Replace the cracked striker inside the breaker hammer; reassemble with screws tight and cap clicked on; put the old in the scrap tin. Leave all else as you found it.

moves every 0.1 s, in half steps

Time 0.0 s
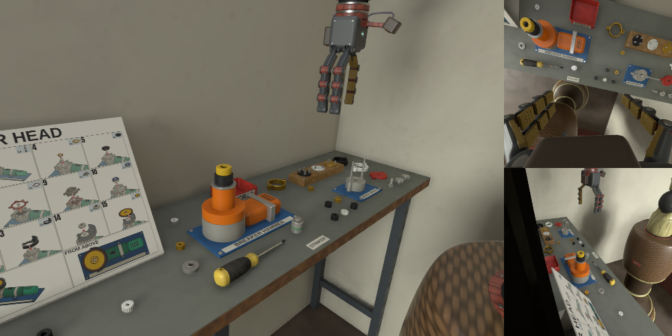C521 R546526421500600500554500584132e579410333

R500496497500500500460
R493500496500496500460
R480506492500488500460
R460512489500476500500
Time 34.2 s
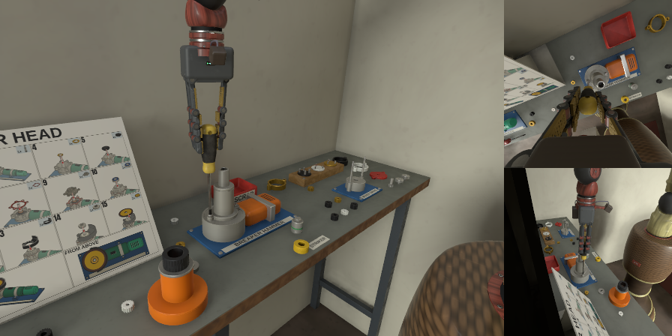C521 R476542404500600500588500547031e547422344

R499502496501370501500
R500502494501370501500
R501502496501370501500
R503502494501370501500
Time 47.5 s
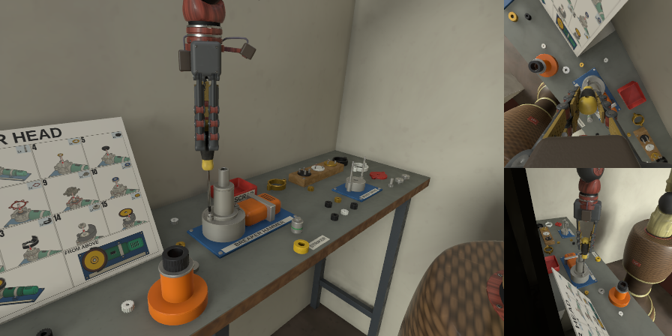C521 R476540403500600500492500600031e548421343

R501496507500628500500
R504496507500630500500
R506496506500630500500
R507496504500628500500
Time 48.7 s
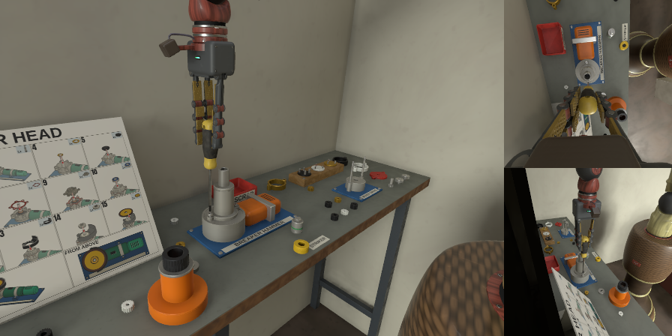C521 R478539404500600500553501415031e549420343

R506504494500602500500
R504512499500556500500
R503514500500490500500
R499506504500428500500
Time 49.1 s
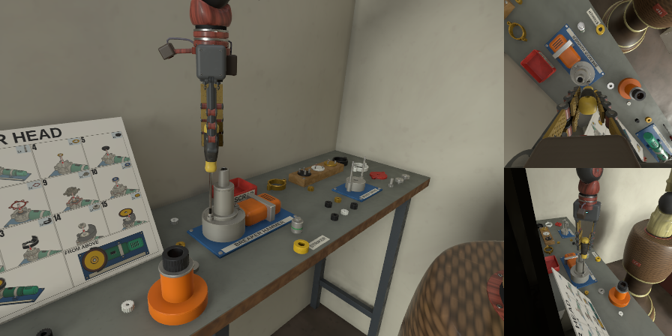C521 R479541404500600500514500401031e549421343

R499504504500388500500
R497504506500372500500
R497504503501370501500
R497502500501370501500
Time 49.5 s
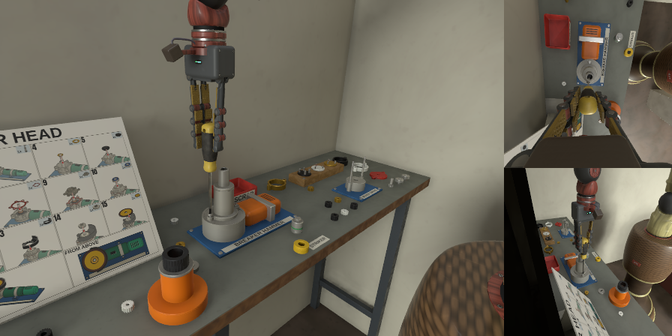C521 R478541405500600500581500442031e547422344

R497502500501370501500
R496504499500370500500
R496504499500370500500
R497504497501368501500
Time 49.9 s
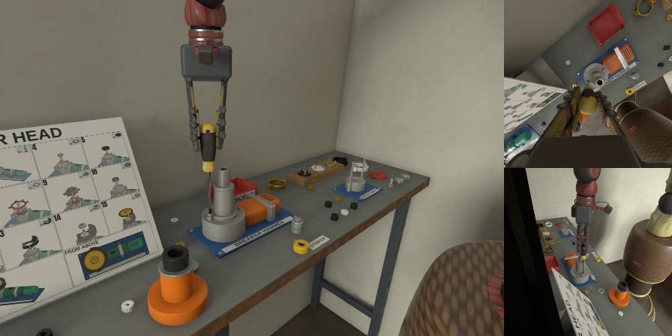C521 R476541405500600500597500526031e547422345

R500502494501368501500
R499502493501370501500
R501502493501370501500
R501504493500370500500
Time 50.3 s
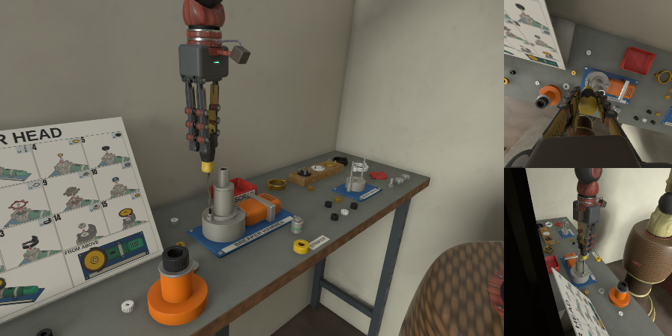C521 R476541404500600500540500591031e547422344

R503504494500368500500
R504504493500368500500
R506504494501370501500
R508504494501370501500
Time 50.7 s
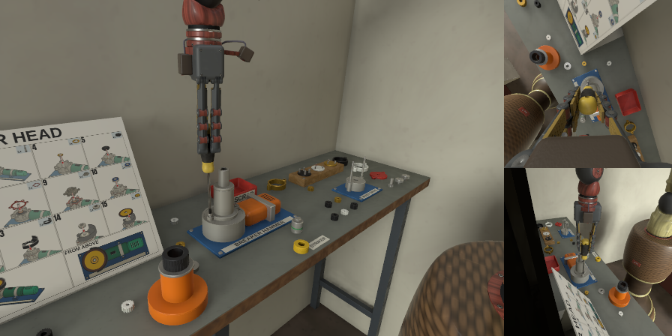C521 R476541402500600500454500589031e547421343

R508504497501370501500
R508504497501368501500
R510504499501368501500
R508504500501370501500
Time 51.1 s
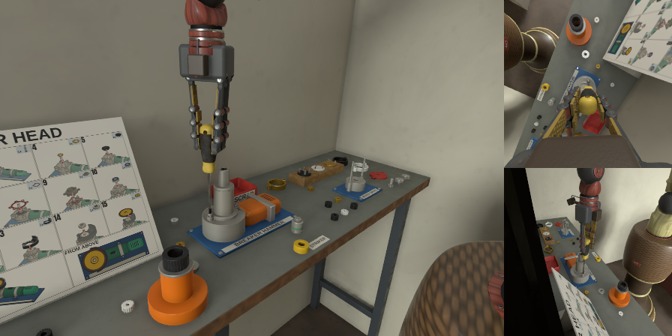C521 R477541402500600500402500520031e548421343

R508504500501396501500
R506504500501444501500
R504504499501480501500
hold
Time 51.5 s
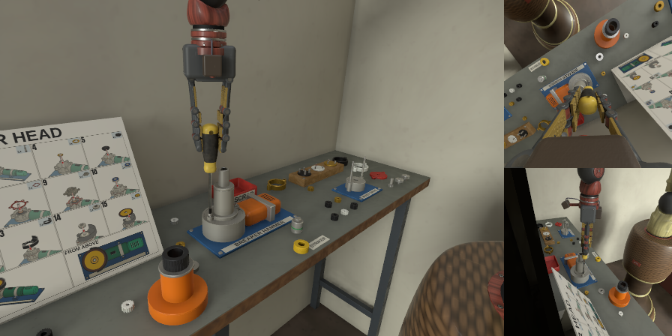C521 R478541402500600500403500474031e548421343

hold
R501494499
R501486499500508500500
R500484497500548500500
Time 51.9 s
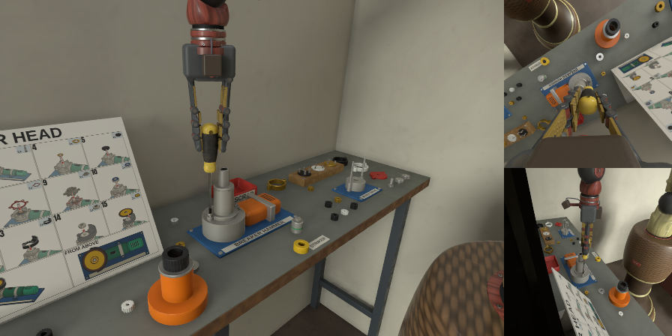C521 R478540402500600500403500475031e548421343

R499488496500594500500
R497494497500622500500
R496496499500628500500
R496496501500628500500
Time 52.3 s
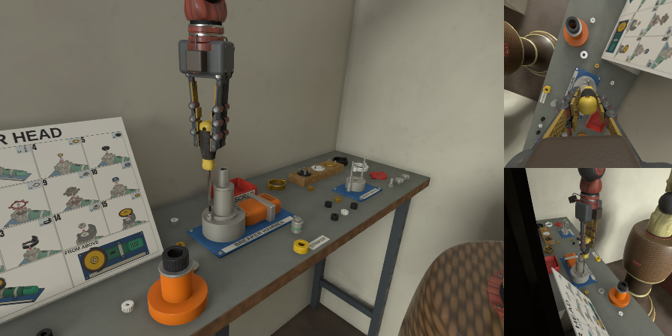C521 R477539402500600500412500547031e548420342

R497496503500628500500
R497496506500628500500
R500496506500628500500
R501496507500628500500
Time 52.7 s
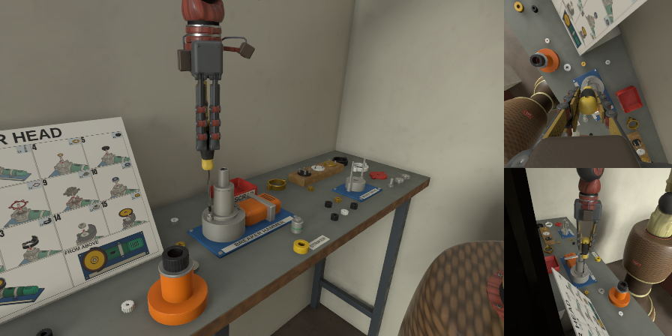C521 R476539402500600500481500598031e547421343

R501496507500630500500
R501496507500630500500
R504496507500628500500
R506496506500628500500
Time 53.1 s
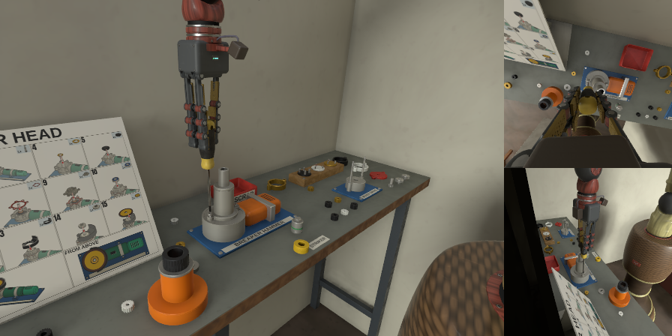C521 R476539404500600500564500577031e547421344

R507496504500628500500
R508496503500628500500
R510496501500628500500
R510496499500628500500
